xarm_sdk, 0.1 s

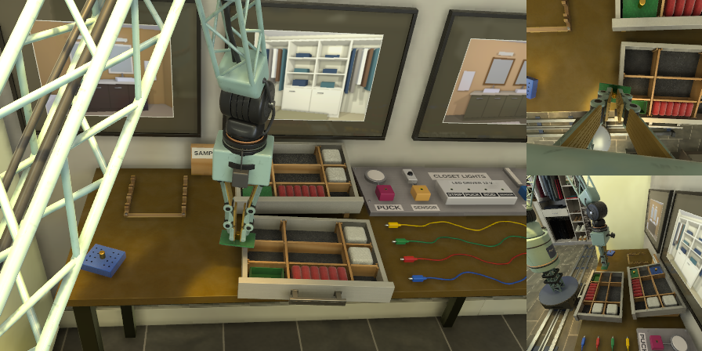R 714 -310 877, 1 1 -100, -17 -99 -1, 11. Camera -110 -226 1633, 80 -13 -58, -10 -99 7
arm.set_servo_cartesian([714.4, -310.3, 877.5, -179.5, -0.4, -9.8])
arm.set_gripper_position(55)

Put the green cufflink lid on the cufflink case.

arm.set_servo_cartesian([681.7, -344.7, 875.9, -180.4, 0.3, -8.3])
arm.set_gripper_position(43)
